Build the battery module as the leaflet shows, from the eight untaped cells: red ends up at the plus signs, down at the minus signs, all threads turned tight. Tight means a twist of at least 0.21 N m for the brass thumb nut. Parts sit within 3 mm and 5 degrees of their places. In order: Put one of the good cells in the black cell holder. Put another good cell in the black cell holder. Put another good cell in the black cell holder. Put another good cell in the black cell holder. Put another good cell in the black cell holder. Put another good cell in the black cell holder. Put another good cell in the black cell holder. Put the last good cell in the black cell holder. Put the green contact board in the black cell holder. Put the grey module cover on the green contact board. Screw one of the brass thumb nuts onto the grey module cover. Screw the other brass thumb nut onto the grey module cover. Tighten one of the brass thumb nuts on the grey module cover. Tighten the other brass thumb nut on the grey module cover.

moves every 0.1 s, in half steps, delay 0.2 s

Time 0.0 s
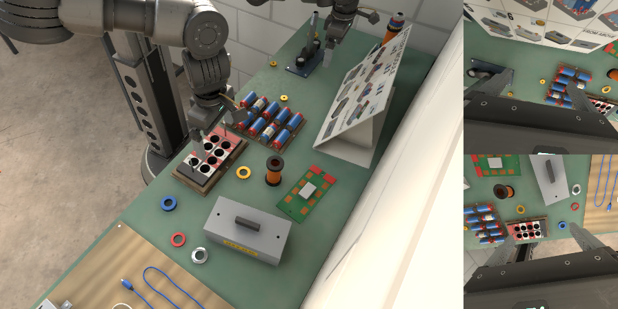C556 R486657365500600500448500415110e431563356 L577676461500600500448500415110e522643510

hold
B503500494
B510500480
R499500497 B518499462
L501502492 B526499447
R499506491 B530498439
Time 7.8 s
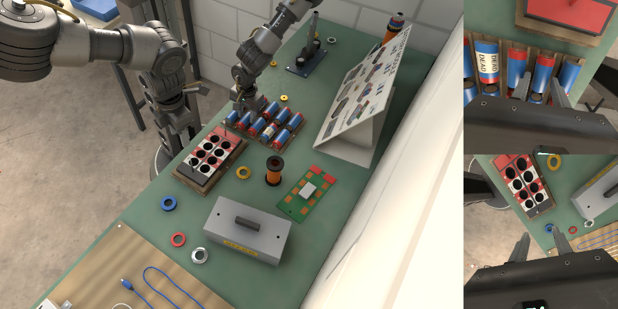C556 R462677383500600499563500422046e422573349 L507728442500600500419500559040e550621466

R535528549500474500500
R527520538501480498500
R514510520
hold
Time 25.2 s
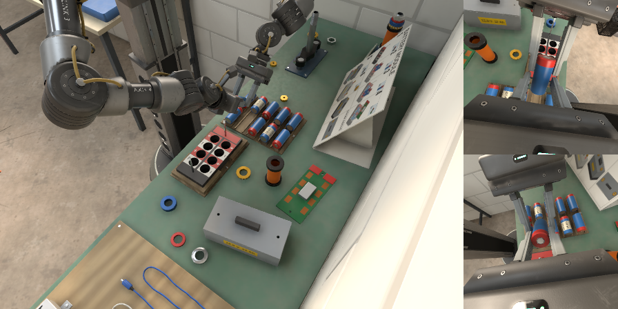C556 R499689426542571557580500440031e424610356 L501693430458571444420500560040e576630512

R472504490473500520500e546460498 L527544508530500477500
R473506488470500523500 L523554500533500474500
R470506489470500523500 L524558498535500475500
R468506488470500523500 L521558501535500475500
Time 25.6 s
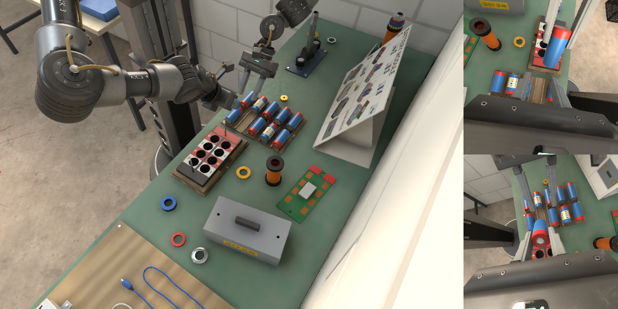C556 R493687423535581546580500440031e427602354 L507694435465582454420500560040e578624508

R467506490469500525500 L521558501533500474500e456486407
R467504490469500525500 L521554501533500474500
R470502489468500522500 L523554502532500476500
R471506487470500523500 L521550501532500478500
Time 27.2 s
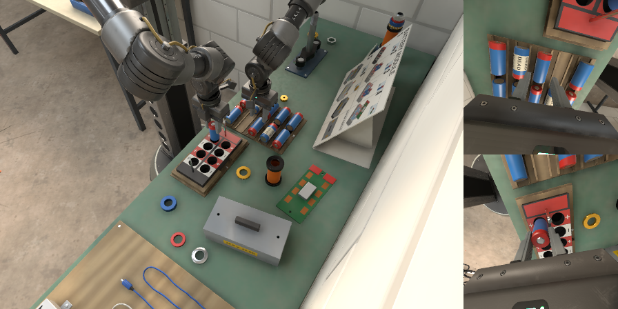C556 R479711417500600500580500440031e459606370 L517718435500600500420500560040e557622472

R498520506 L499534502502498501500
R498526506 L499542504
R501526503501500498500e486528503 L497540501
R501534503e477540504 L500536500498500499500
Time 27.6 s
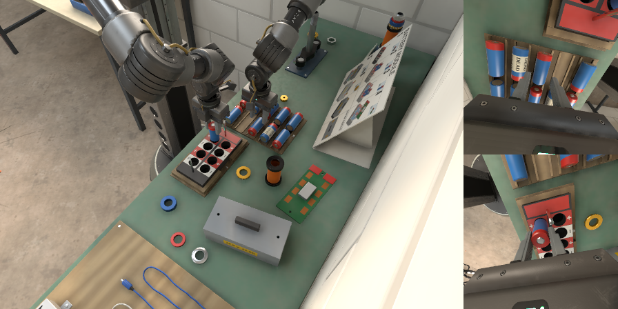C556 R479713418500600500580500440031e459608371 L517721435500600500420500559040e556624472

R500536500e479538505 L500532500
R500524500 L500520500
hold
hold
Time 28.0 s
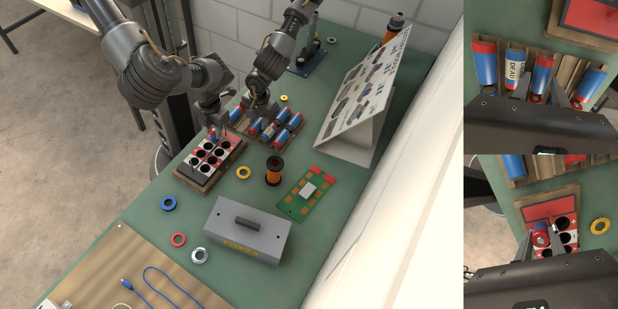C556 R479720418500600500580500440031e456615372 L517729435500600500419500559040e553628473

L500500500500500500460
hold
hold
L500500500
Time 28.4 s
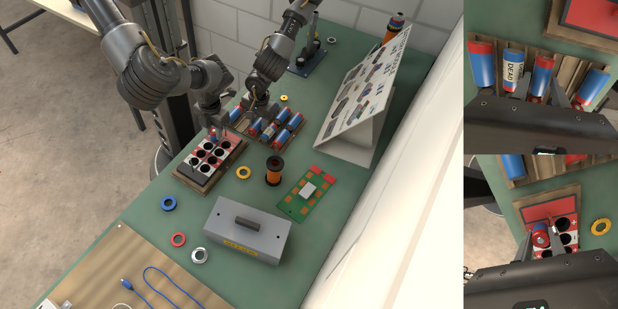C556 R479720418500600500580500440031e456615372 L517730435500600500419500559040e552628473

hold
hold
R500508500500500500510 L500480500
R500504500500500500506 L500458500
R499480502 L499432497497500501500e530460494
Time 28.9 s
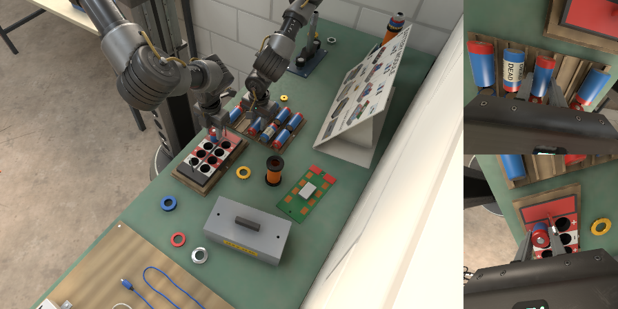C556 R479720418500600500580500440031e456615372 L517730435500600500419500559031e552628473

R500448500 L497416497494500504500
R500416500 L486424493485500512500
R502404501503500497509 L478444492476500519500
R512412502512500490500 L471458491470500523500
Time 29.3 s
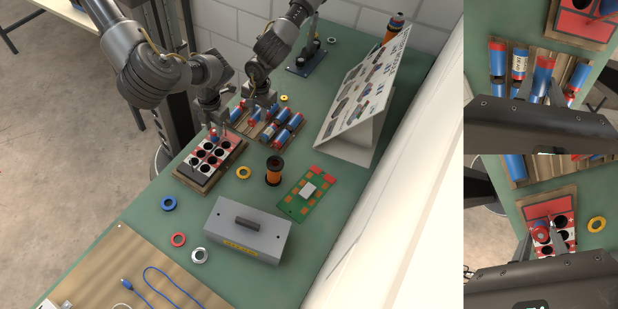C556 R479713418500600500580500440037e456612371 L516716434498600497420500559031e558622473

R522432504523500483500 L471462491469500525500
R526452505531500480500e421476449 L470466489467502526500
R526464503534500477500e412490456 L469464486467502526500
R528468504533500474500 L470464489468500524500
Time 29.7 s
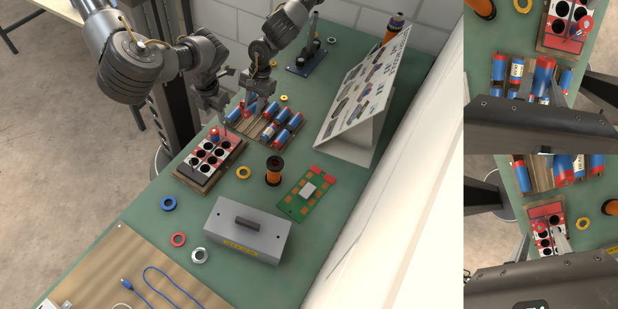C556 R482697419509599511580500440046e451602363 L511707433483596477420500559031e568621483

R528468504533500474500 L472462490468500524500
R528468506533500474500 L472464490468500524500
R530466505533500474500 L474464490468500522500e511524568
R528466504532500476500 L479470492476500519500
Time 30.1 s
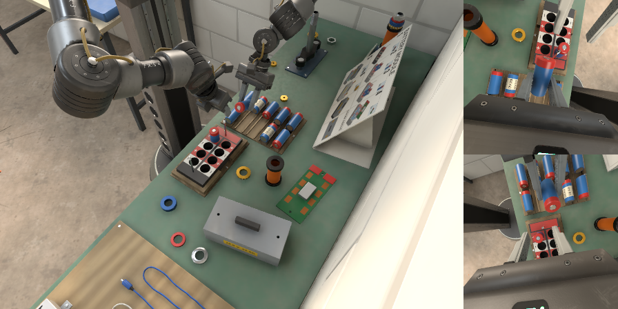C556 R488689420527589536580500440046e430602354 L504699430465582454420500560031e574627502

R525468501532500478500 L487480495482500513500
R521474501527500480500 L493490497488500508500
R515482501518500485500 L496496499
R508490501510500491500
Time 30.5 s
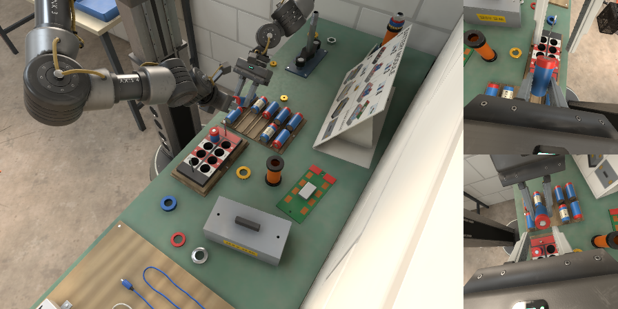C556 R493684420538576552580500440046e420604353 L501694429458572445420500560031e575629509

L500498500
R502498501
R499500502502500501500
hold
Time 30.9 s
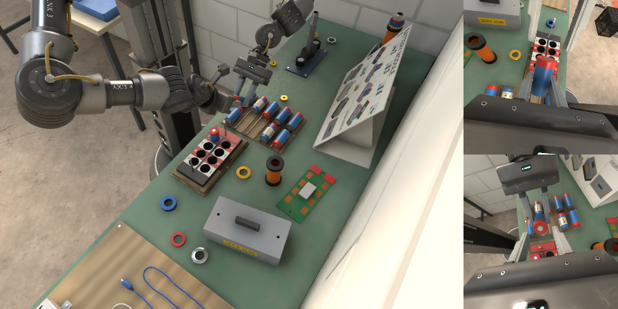C556 R495682420542571557580499441046e416606353 L501694429458571444420500560031e575630511

R500500500
hold
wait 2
R509514516
R521530529
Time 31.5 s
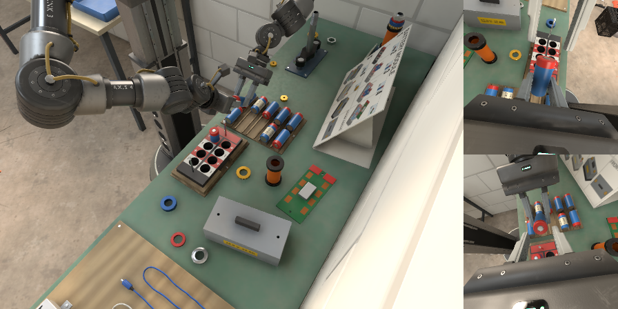C556 R495682420542570557580500441046e416606353 L501694429458571444420500560031e575630511

R525538535
R523534530
R512522519
hold
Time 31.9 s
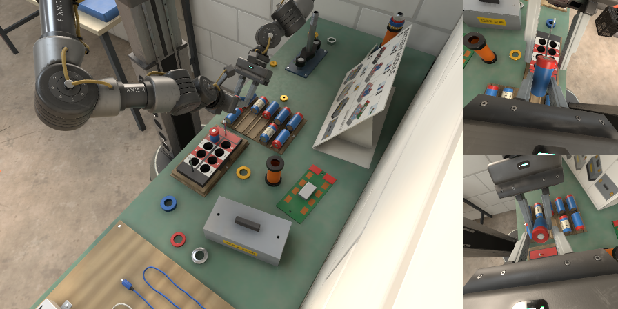C556 R499688426542570557581500441046e422612356 L501694429458571444420500560031e575630511

R498502499498502499500
R498500499498502499460
R500500500500500500460e505494498
R502498501500500500460
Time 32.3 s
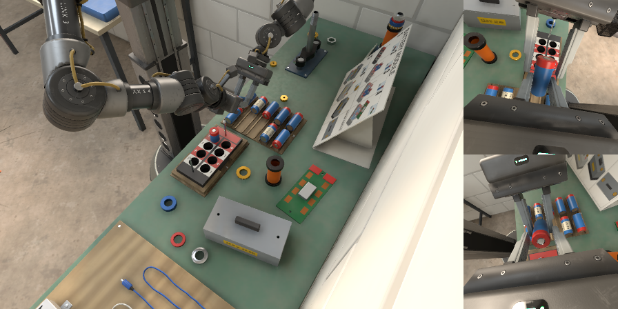C556 R499689427543571556580500440046e423613357 L501694428458571444420500560031e575630511

hold
R500500500500500500468
hold
L498500499500500500510
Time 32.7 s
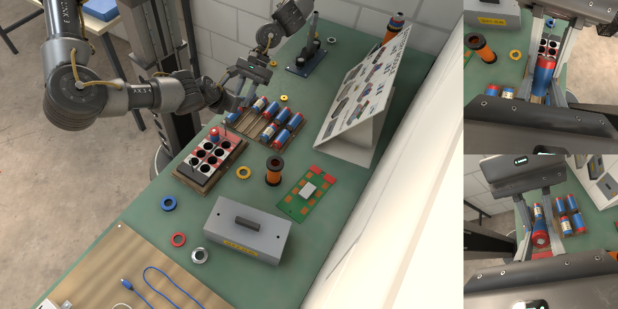C556 R500689427543571556580500440031e423612356 L501694429458571444420500560031e575630511

hold
hold
hold
R498496499 L502496505
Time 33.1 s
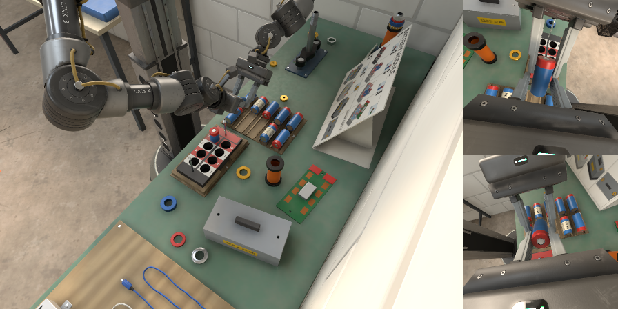C556 R500689427543571557580500440031e423612357 L501694428458571444420500560041e575630511

R490486488497500501500 L512480519
R483476477494500504500 L522466534503500499500
R481482476488500510500 L517486540514500490500
R484494481479500516500 L504518540524500481500
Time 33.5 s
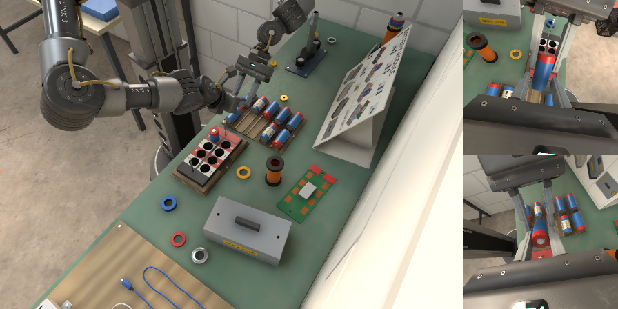C556 R498688425542572556580500440031e423611356 L502691431458571444420500560041e576629512

R485504482473498520500 L492544533530500477500
R488506476470498523500 L487554529532500476500
R486506475470500523500 L486558527535500475500e461492398
R485504477470500523500 L486558527535500475500e452492395
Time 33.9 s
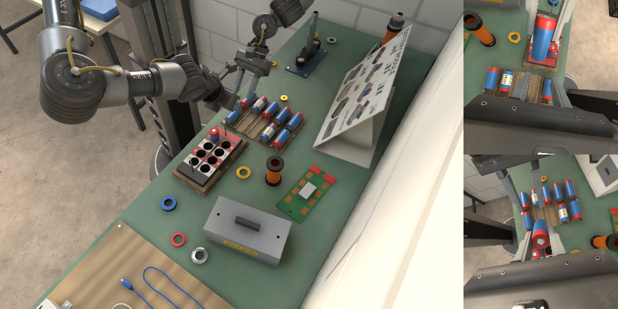C556 R495687420531585542580500441031e429603355 L502697439469586459420500560041e576625503

R484504479470500523500 L485558529533500474500
R484502479468498524500 L485556529533500474500
R482502479468498524500 L487554529533500474500
R484504479470500523500e581468534 L488550526532500476500
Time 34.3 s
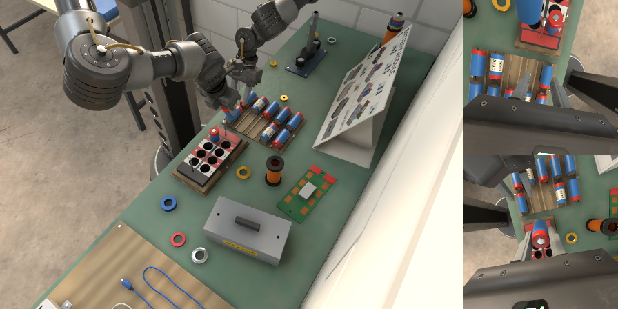C556 R492688416519595525580500440031e440597356 L500707444483596477420500560041e568624488

R486526480473500520500e573490540 L490540522527500480500
R487550482477500517500 L492528516518500485500
R492576488483500511500 L497516509510500491500
R497588497 L499506504
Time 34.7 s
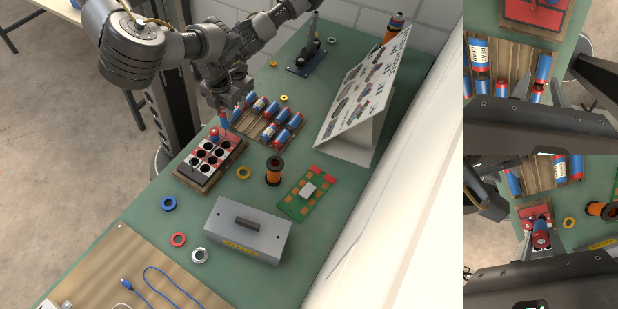C556 R489692412504600505581500441031e455592363 L498717449498600497420500560041e554627473

R500576500
R499554502
R500530500
R499514502
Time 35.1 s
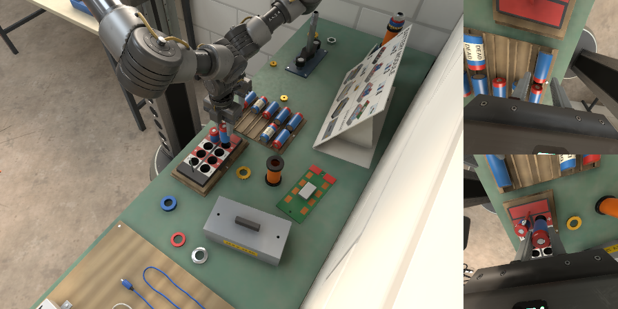C556 R488708411500600500581500441031e459603369 L497718449500600500420500560041e550628471

hold
hold
L500500500502500501500
hold
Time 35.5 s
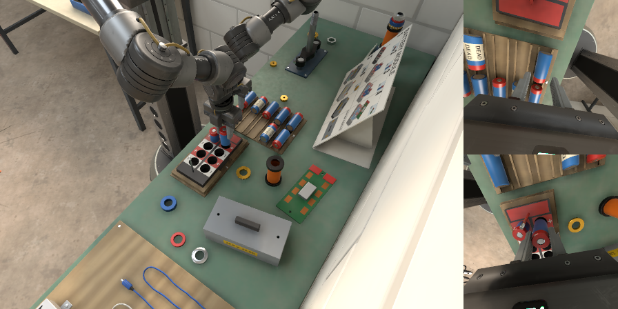C556 R488711411500600500581500441031e459607370 L497718449500600500420500560041e550628471

hold
hold
R502510501 L497516501
R502520501 L497532503
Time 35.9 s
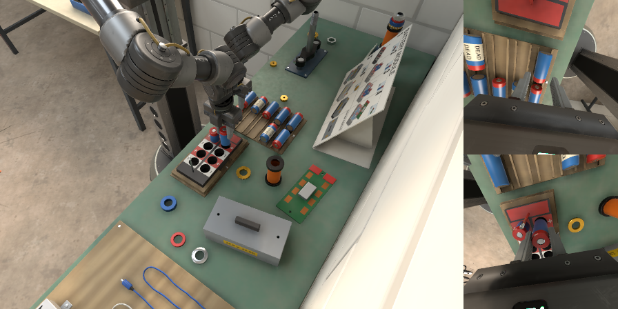C556 R488710411501600500581500441031e459606370 L497718449500600501420500560041e550628471

R501526503e504512508 L497540503
R502526501 L500538500
R500532500 L500536500
R499534502 L499532502
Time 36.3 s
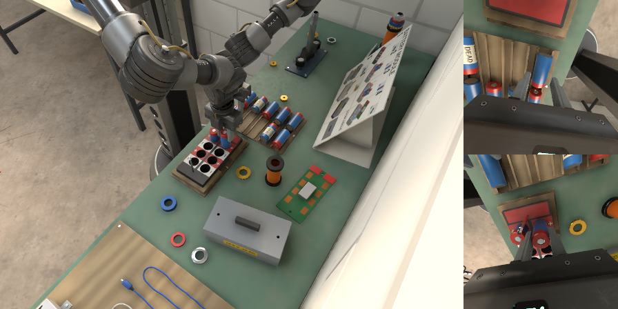C556 R489715411500600500581500441031e459609371 L497724450500600501420500560041e549631472

R500522500 L500520500
L500508500498500499500
R500502500 L500500500
L500500500500500500460
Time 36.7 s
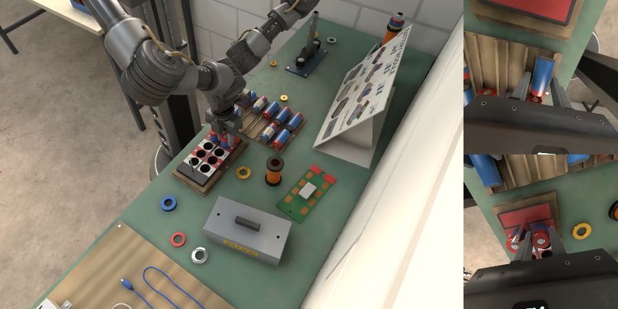C556 R489720411500600500581499441031e459612372 L497730450500600501420500560041e547634474

hold
hold
L500498500
hold
